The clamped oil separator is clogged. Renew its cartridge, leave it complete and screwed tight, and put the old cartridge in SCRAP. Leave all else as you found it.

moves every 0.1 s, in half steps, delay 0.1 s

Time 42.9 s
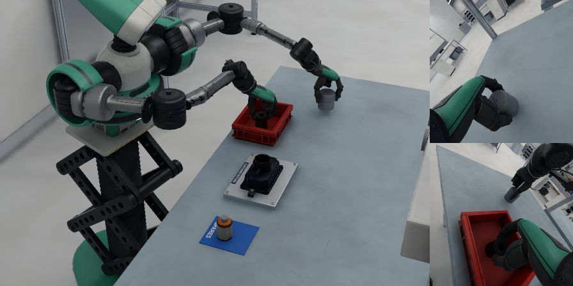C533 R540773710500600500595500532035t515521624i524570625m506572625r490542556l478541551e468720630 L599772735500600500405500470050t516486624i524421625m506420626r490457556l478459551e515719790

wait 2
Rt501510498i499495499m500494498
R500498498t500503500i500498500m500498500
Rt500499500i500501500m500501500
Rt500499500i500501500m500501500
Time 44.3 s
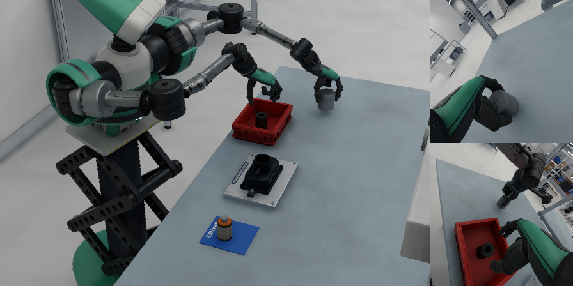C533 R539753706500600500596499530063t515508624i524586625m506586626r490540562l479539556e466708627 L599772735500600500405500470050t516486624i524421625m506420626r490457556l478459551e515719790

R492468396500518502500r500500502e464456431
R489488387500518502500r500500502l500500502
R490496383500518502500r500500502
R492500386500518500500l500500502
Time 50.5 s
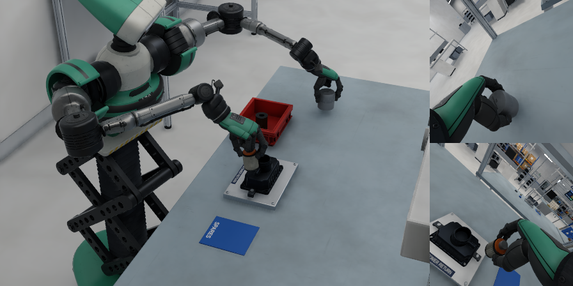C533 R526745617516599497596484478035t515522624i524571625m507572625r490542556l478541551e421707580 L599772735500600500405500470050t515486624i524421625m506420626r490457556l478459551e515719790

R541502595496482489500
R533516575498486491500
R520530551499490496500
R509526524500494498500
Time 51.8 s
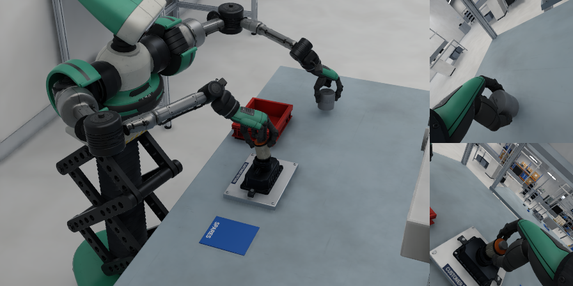C533 R533751634522597498597478489035t515522624i524571625m507572625r490543556l478542550e431710584 L599772735500600500405500470050t515486624i524421625m506420626r490457556l478459551e515719790

R492506500
R492502500
R496500499501500506500
R502500498501500515500 Lt504453483
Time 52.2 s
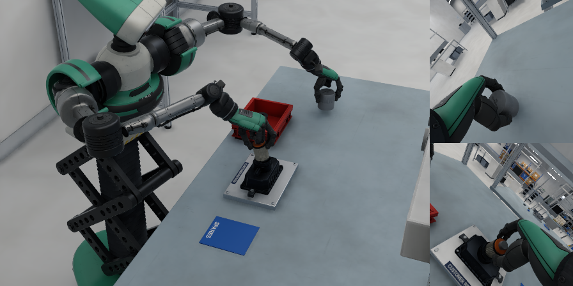C533 R532752634521598498597479489035t515522624i524572625m507572625r490543556l478542550e430711584 L599772735500600500405500470050t515486624i524421625m506420626r490457556l478459551e515719790

R508500500502500521500
R510502500503500523500
R510502500503500523500
R510502500504500521500
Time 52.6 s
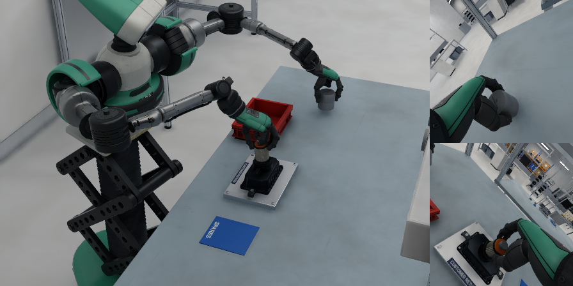C533 R534753634507600499599493489035t515522624i524572625m507572625r490543556l478542550e435709587 L599772735500600500405500470050t515486624i524421625m506420626r490457556l478459551e515719790

R508506500501500515500
R504510499
R500514498500500502500
R500518500
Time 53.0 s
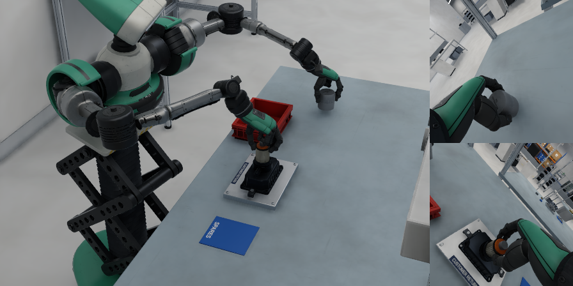C533 R535754634500600500599500489035t515522624i524571625m507572625r490543556l478542550e438709589 L599772735500600500405500470050t515486624i524421625m506420626r490457556l478459551e515719790

R500518500
R500518500
R498512500
R498508500
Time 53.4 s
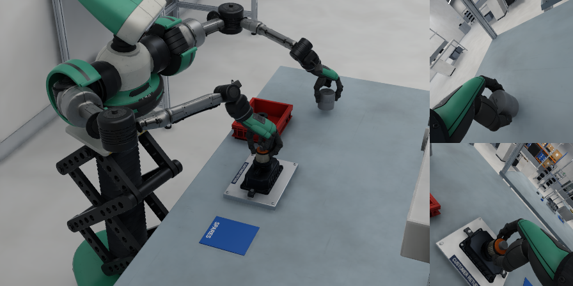C533 R535758634500600500599500489035t515522624i524571625m507572625r490543556l478542550e438711589 L599772735500600500405500470050t515486624i524421625m506420626r490457556l478459551e515719790

hold
R500502500
hold
hold
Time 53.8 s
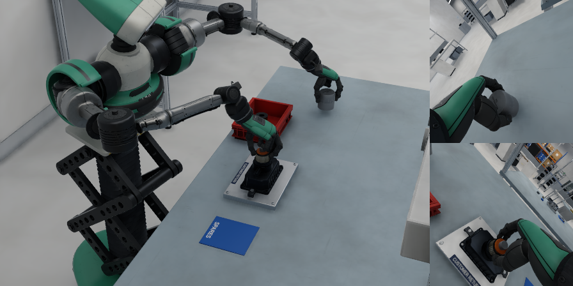C533 R535759633500600500599500489035t515522624i524571625m507572625r490543556l478542550e439711589 L599772735500600500405500470050t515486624i524421625m506420626r490457556l478459551e515719790

Rt501510498i499494499m500495499 L500466500500492500500
R498496500t500504500i500498500m500498500 L500430500500486500500
R498496500t500499500i500501500m500501500 L497398495500482500500
Rt500499500i500501500m500501500 L492390488500480500500
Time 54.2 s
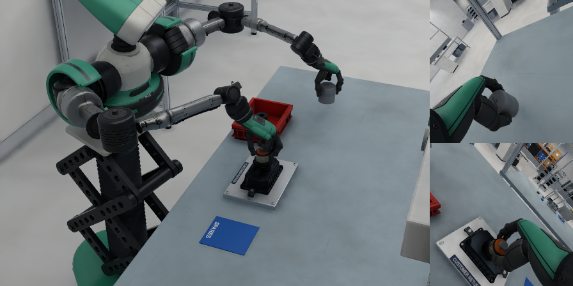C533 R535759633500600500599500489037t515521625i524572626m507572626r490543556l478542550e438711589 L599763735500600500407500464050t515486624i524421625m506420626r490457556l478459551e516718789

Rt500498500i500502500m500502500 L480392469500480500500
R500494500t500498500i500502500m500502500 L468406450502478500500
R500466500t500495500i500506500m500505500r500499501l500499501 L454432427502470500500
R495436495t500490500i500511500m500510500r500499502l501497503 L445458413500464500500
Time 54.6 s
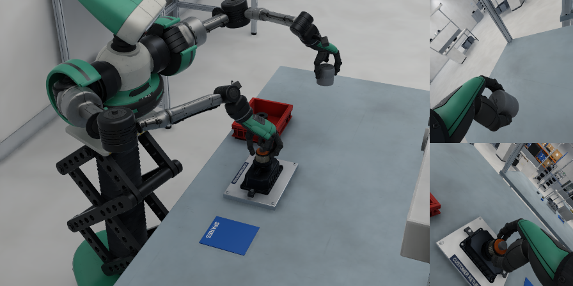C533 R535756634500600500599500489044t515517624i524576626m507576626r490543556l478542551e438710589 L593742725500600500415500447050t515486624i524421625m506420626r490457556l478459551e522708781

R479424475500502500500t500487500i500514500m500513500r500498506l500499504e473462490 L439482403500466500500
R459430450500504500500r500499504l501499503 L437494401502472500500
R440452428500504500500l501499505 L436498398502478500500
R430476417500504500500r500498503l501499504 L436500398500480500500e526466418
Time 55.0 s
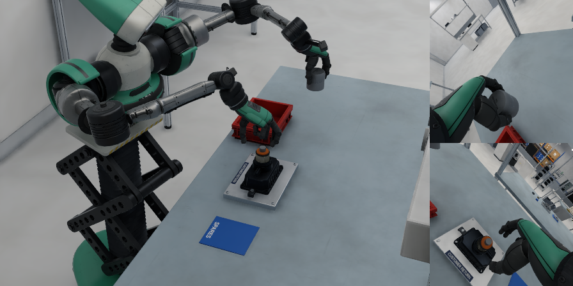C533 R528743625500600500599500487069t515505625i524589626m507589626r490541561l478539556e429704585 L580740706500600500428501431050t515486624i524421625m506420626r490457556l478459551e529699767

R425488410500506500500r500498503l500500504 L438500399500480500500e515450413
R425490412502506502500r500499503l500500502 L439500401500480502500e506442405
R427490413502506502500 L439498403500480502500e497440401
R427490413500506500500r500501501 L437498403498480500500e487442399
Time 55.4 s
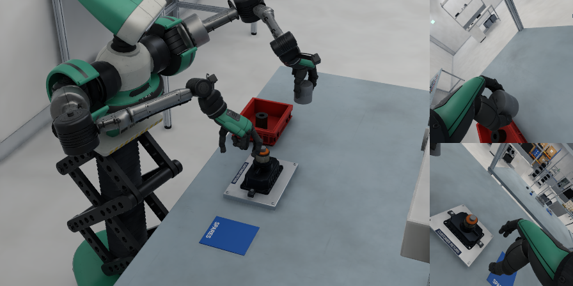C533 R515741609500600500599500483070t515504624i524590626m507589626r490539564l478539559e415706579 L569740687500600500437500423050t515486624i524421625m506420626r490457556l478459551e531692753

R427490413500506500500r500501501 L437498403498480500500e482452394
R425490412500506502500r500501501 L437498401500480500500e476464391
R427488411500506502500 L439498401500480500500e472476390
R429490413500506500500 L439500403500480500500e465482388
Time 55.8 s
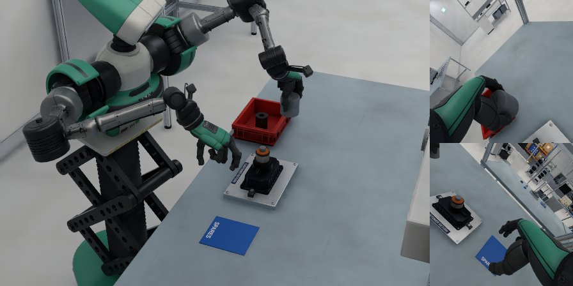C533 R498739588500600500598500478070t515504624i524590626m507589626r490540566l478539559e392709576 L555740665500600501450501413050t515486624i524421625m506420626r490457556l478459551e526681725

R435490423500506500500 L439498403498480500500e458488393
R446492437 L439498401498480500500e457504395
R467494462500502502500 L439498401498480500500e457520397
L440504405498478502500e452528398
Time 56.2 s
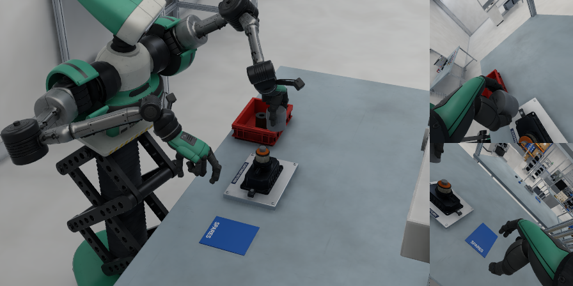C533 R487737575500600500597500475070t515504624i524590626m507589626r490540566l478539559e381711578 L542740644500600501463501407050t515486624i524421625m506420626r490457556l478459551e517681703

L451514422498472500500e448528409
L467524444498468500500e450526426
L482518472498478500500e468516456
L494506491
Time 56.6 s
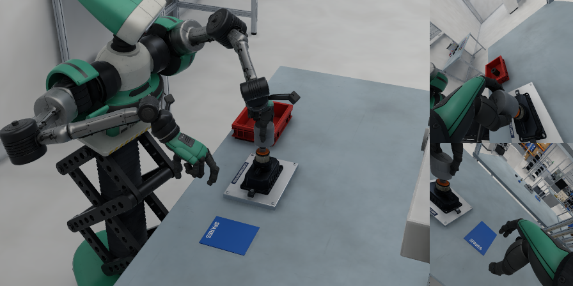C533 R487737575500600500597500475070t515504624i524590626m507589626r490540566l478539559e381711578 L534744632500600500481500402050t515486624i524421625m506420626r490457556l478459551e508686687

hold
hold
hold
hold
